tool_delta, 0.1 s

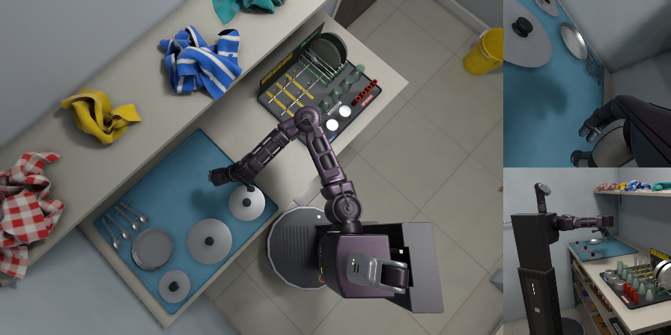R -121 1153 209, -13 94 31, -92 0 -39, 18, tips 12 24 104, 17 54 106, 3 55 106, -11 55 102, -23 57 92. Base. Camera 1290, 0 98 21, 100 0 0

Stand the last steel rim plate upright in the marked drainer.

R527551501495509501501t500500500i500500500m499500500r500500500l500500500 B500500500
